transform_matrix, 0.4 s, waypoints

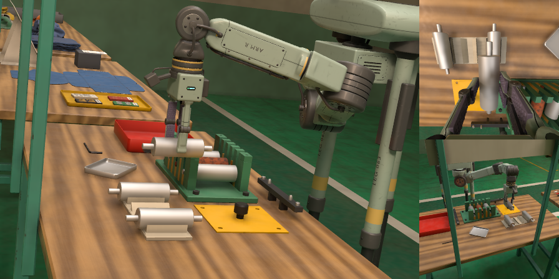R 712 233 146, -1 -1 -100, -5 -100 1, 39. Base. Camera 1220 1562 474, -39 -90 -22, -92 37 13
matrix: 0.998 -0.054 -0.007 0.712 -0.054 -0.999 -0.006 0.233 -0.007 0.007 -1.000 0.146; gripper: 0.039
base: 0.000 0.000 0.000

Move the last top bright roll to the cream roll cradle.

matrix: 0.999 -0.046 0.000 0.771 -0.046 -0.999 0.004 0.291 0.000 -0.004 -1.000 0.093; gripper: 0.000
